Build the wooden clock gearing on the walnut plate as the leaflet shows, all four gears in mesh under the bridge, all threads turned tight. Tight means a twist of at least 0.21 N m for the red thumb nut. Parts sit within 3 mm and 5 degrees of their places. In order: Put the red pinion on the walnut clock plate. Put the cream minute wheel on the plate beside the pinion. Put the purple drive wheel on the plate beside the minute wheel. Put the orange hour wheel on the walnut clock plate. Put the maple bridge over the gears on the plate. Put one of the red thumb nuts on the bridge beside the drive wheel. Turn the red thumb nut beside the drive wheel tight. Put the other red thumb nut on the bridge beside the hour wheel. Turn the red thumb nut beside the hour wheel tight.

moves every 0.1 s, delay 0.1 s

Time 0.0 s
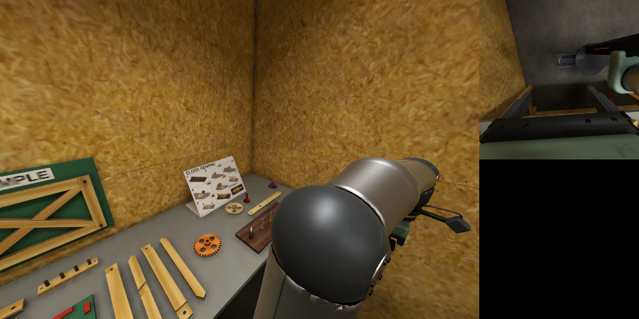C520 R597596331500600500430500428110e522531281

hold
B500496500
B500487500
B500474500
B500462500
B500452500
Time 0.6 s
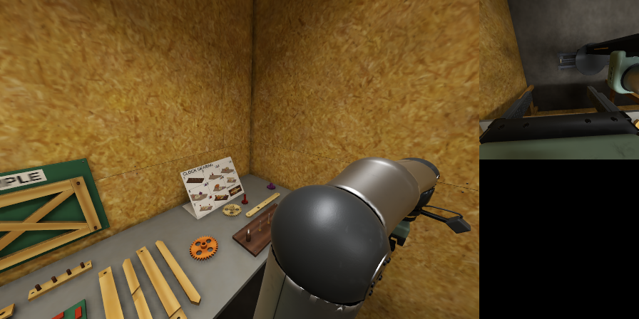C520 R597596331500600500430500428110e522531281

B500444500
B500440500
B499438500
B499439501
B500442501
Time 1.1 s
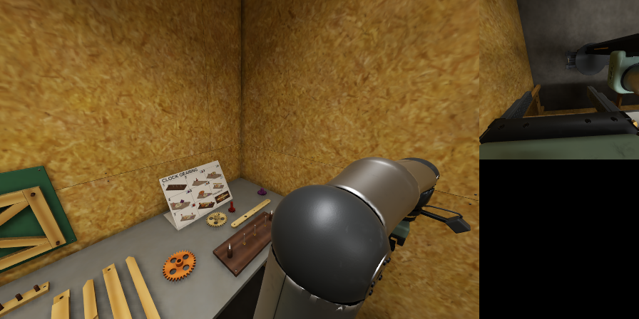C520 R597596331500600500430500428110e522531281

B500450500
B500459500
B500469500
B500480500
hold
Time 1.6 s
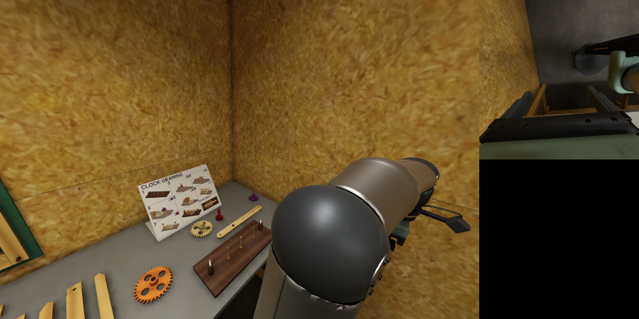C520 R597597331500600500430500428110e522531281

hold
R497499501500500500460 B500500500
R488495510500500500460
R477493521500499500460
R465498529500499500469
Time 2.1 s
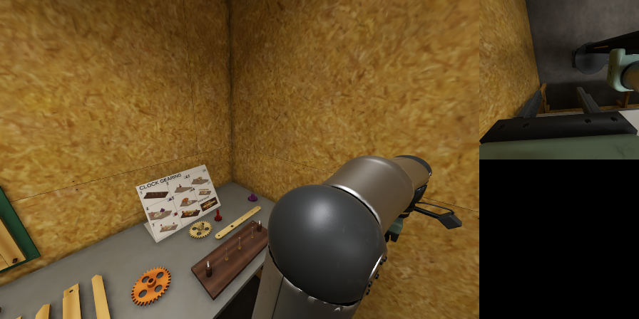C520 R592595336500600500431500428059e520530281

R458508536
R455514539500499500500
R455515538
R456515537500499500500
R456515538500498501500
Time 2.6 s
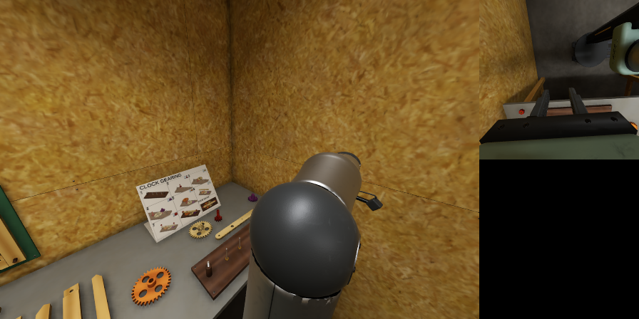C520 R568601356500600500432500427038e516530283

R455516538
R455516538501499500500
R455515538501498500500
R456515538
R456516538500498500500e509506525
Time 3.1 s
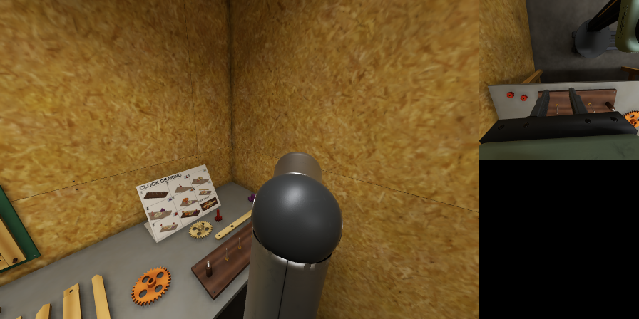C520 R543610377500600500434500425038e518532292

R455516538
R456515538501499500500
R455516538501498501500
R456516538
R456516538500498500500
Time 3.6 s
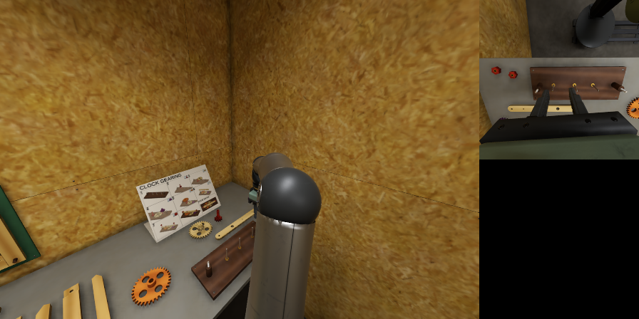C520 R518619398500600500436500423038e520538311

R455515538
R455515538501499500500
R456516538501499500500
R456516537500498500500e487529540
R456516538
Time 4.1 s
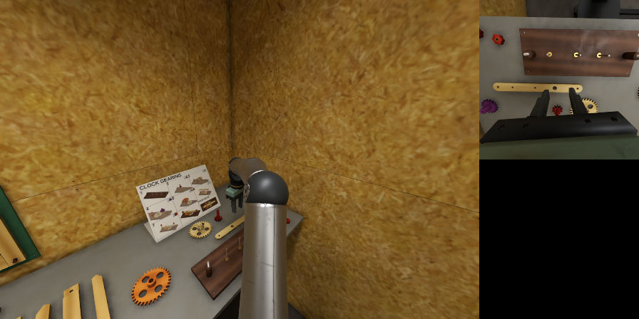C520 R494627419500600499438500421038e515551333

R456516538501499501500
R458518536
R461519533501499500500
R470518526
R480516518
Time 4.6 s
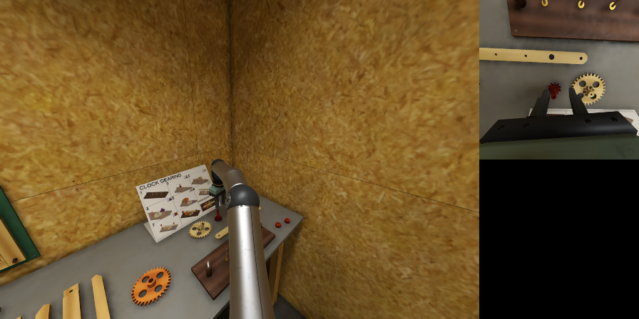C520 R472637437500600500440500420038e501572352

R490513510
R495511504
R498506501
R500502500500499500500
hold
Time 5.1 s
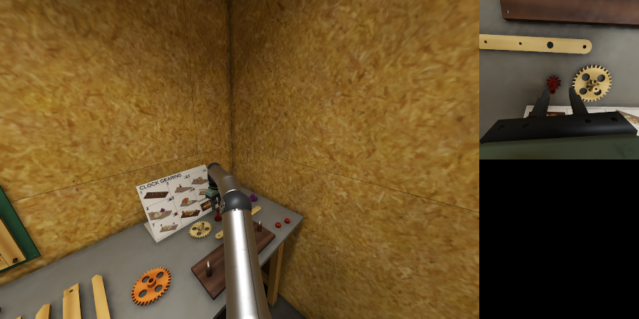C520 R469641440500600500440500420038e498577355

hold
R500503509
R500509516
R500517514
R501521506
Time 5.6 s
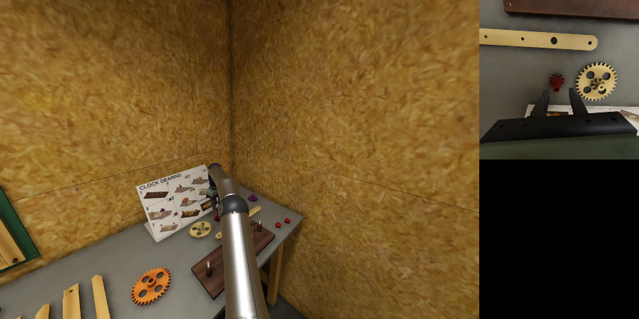C520 R469645444500600500440500420038e496585358

R500525503
R500528502
R500523501
R500514500
R500506500
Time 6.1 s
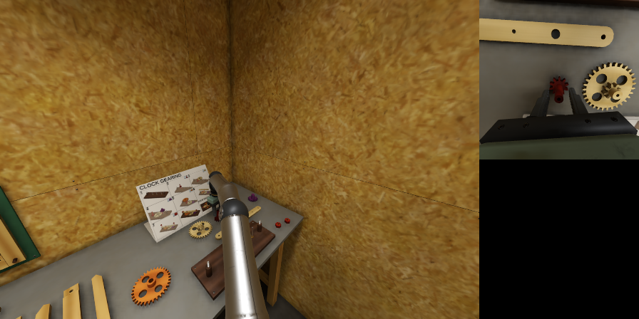C520 R469657445500600500440500420038e496588360

hold
R500500500500500500462
R500500500
hold
hold
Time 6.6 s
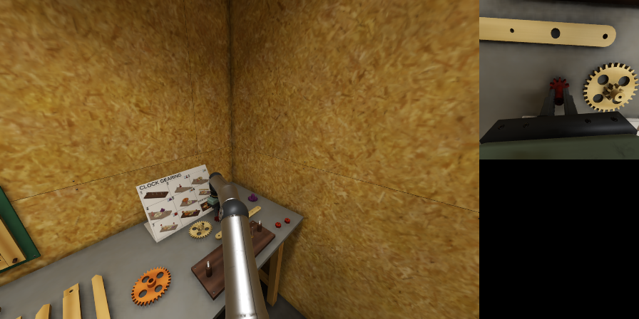C520 R469658446500600500440500420015e496589360

hold
hold
R503487491
R505474480500499500500
R510469466500498500500
R512475454500497500500e525443465
